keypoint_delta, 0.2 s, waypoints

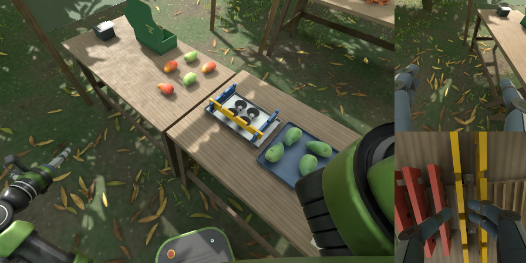R 900 726 148, 6 100 -6, -69 0 -72, 24, tips 0 -21 146, 12 20 146, -12 20 146. L -491 563 249, -48 57 66, 81 0 58, 126, tips 0 75 145, 12 -74 147, -12 -74 147. Base. Head -16 57. Camera 808, 0 84 55, 100 0 0

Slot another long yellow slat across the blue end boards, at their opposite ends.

R499508500497500496503500503t500500500i500500500m500500500 L500500500500500500500500500 B500500500
